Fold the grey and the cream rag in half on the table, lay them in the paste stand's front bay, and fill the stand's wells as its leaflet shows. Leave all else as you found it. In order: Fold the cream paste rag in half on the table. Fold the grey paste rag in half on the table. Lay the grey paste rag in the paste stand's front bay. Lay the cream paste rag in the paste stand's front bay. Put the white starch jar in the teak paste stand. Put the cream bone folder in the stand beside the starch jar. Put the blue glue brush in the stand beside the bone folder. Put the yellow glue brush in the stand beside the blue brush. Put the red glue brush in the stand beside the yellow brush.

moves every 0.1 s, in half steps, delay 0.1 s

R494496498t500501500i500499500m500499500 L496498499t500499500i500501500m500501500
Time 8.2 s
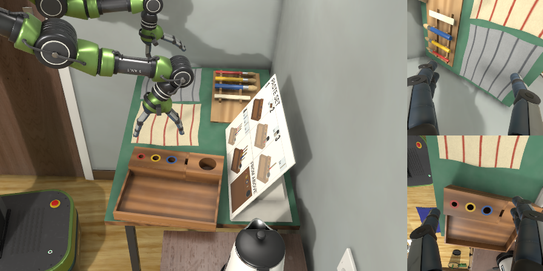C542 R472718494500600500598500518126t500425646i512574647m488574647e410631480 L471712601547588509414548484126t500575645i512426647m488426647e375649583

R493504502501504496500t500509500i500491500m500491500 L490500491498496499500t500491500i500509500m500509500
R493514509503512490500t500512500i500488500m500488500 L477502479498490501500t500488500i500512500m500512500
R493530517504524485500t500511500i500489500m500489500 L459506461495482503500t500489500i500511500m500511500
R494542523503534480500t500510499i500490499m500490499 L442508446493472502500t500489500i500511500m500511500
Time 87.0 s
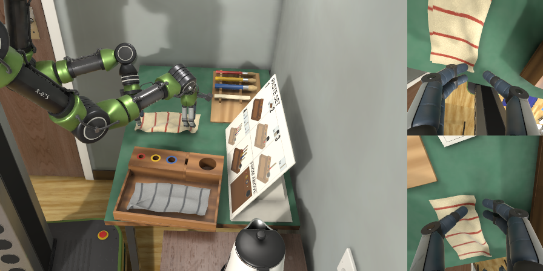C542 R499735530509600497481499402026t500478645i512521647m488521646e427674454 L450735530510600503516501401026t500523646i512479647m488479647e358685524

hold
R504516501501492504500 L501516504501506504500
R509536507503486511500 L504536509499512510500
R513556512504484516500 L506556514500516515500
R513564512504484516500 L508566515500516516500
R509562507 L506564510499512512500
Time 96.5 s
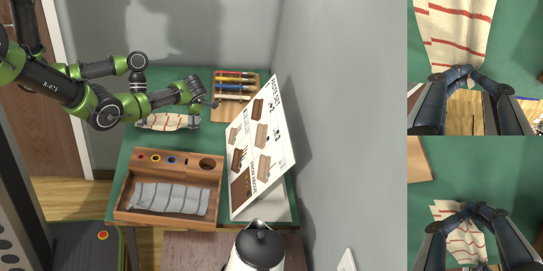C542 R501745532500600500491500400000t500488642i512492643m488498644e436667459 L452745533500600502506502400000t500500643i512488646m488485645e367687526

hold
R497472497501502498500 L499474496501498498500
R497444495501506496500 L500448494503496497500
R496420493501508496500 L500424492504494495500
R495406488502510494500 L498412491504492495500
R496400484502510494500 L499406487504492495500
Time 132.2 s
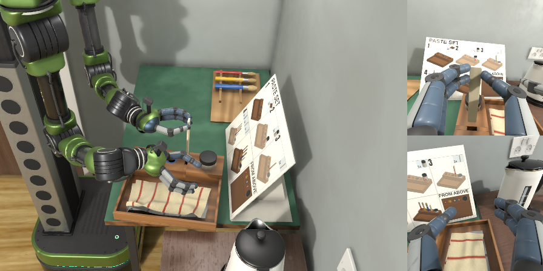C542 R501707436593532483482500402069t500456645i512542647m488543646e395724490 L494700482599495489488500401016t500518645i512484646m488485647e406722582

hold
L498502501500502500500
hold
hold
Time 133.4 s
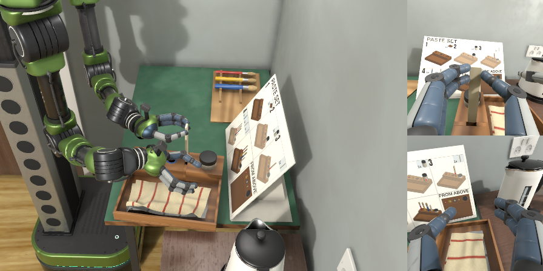C542 R501707436593532483482500402069t500456645i512542647m488543646e395724490 L493704481599492487487502401016t500518645i512484646m488485647e405723584

L497514503
L498512501
hold
L498502501
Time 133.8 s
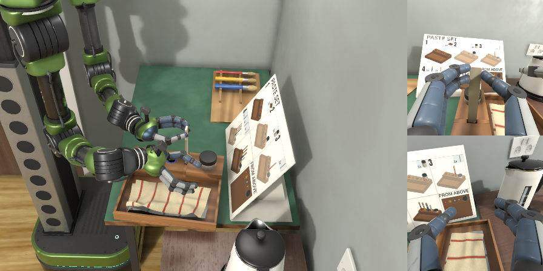C542 R501707436593532483482500402069t500456645i512542647m488543646e395724490 L493707481599492487487502401016t500518645i512484646m488485647e405723584

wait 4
L499498504
hold
hold
L497498503
hold
hold
L498518501
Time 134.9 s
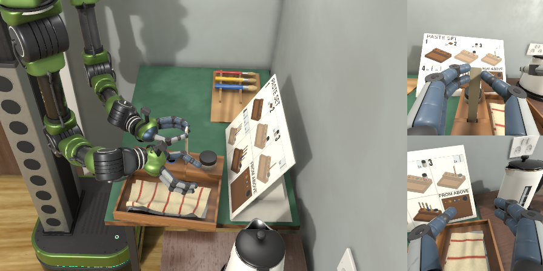C542 R501707436593532483482500402069t500456645i512542647m488543646e395724490 L493707482599492487487502401016t500518645i512484646m488485647e405723584

L498538501
L498554501500498500500
L496554501t500489496i500510496m500511496
L496538501t500496499i500503499m500504499
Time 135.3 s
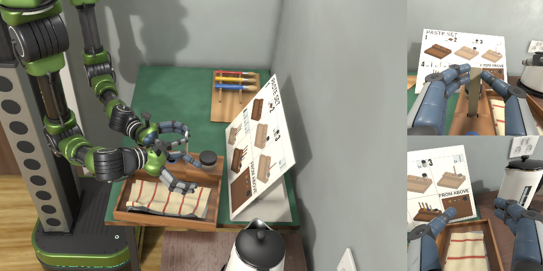C542 R501707436593532483482500402069t500456645i512542647m488543646e395724490 L493712481599492487488502401016t500518645i512484646m488485647e405723585

Lt500501500i500499500m500499500
Lt500502500i500498500m500498500
Lt500503500i500497500m500497500
Lt500504500i500496500m500496500
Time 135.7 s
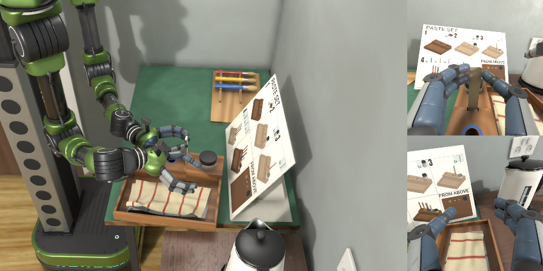C542 R501707436593532483482500402069t500456645i512542647m488543646e395724490 L493717481599492488488502401021t500520645i512482646m488483647e405723585

Lt500510500i500491500m500489500
Lt500507500m500491500
Lt500505500
Li500497500
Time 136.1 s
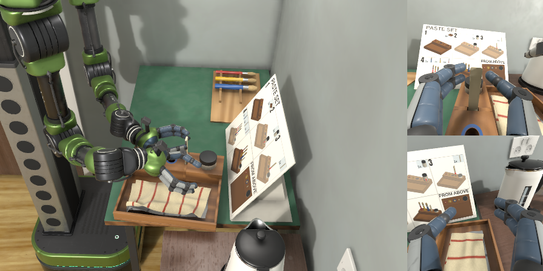C542 R501707436593532483482500402069t500456645i512542647m488543646e395724490 L493717481599492488488502401037t500528645i512474646m488474647e405723585

hold
Li500499500
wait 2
L476496506
L454496514m500501499
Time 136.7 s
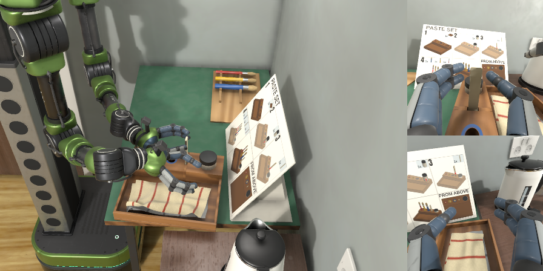C542 R501707436593532483482500402069t500456645i512542647m488543646e395724490 L493717481599492488488502401039t500529645i512472646m488472647e405723585

L448494537499500504500t500496499i500503499m500504499
L459494565499498510500t500498500i500502500m500501500
L483492597498494520500t500495499i500504499m500504499
L506494620499492527500t500501500i500499500m500500501
